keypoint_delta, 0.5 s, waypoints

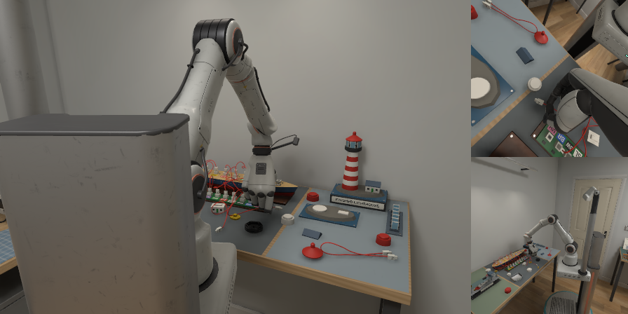R 107 505 1047, 10 94 33, -19 34 -92, 0, tips 24 59 155, 26 74 158, 9 64 89, -14 61 80, -31 59 72. Base. Camera 534, -1 29 96, 100 2 0

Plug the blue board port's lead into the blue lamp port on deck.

R508469482491519436485508435t504523486i505477484m500500500r500500500l501500500 B500500500
